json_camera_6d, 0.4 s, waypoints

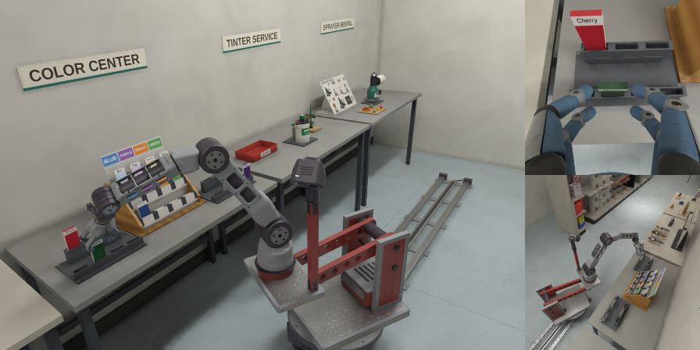R -611 245 1427, -39 63 67, 63 -35 69, 55, tips 19 -35 146, 18 35 146, -18 35 147, -18 -35 147. Base. Camera 903, -6 -91 -41
{"arm": {"position": [-0.611, 0.245, 1.427], "rotation": [-0.676, -0.690, 0.258, 0.626, -0.354, 0.695], "gripper": 0.055, "thumb": [0.019, -0.035, 0.146], "index": [0.018, 0.035, 0.146], "middle": [-0.018, 0.035, 0.147], "ring": [-0.018, -0.035, 0.147]}, "base": [0.000, 0.000, 0.000]}

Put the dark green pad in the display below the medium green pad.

{"arm": {"position": [-0.619, 0.268, 1.445], "rotation": [-0.676, -0.688, 0.264, 0.626, -0.347, 0.699], "gripper": 0.055, "thumb": [0.019, -0.036, 0.146], "index": [0.018, 0.035, 0.146], "middle": [-0.018, 0.035, 0.147], "ring": [-0.018, -0.034, 0.146]}, "base": [0.000, 0.000, 0.000]}
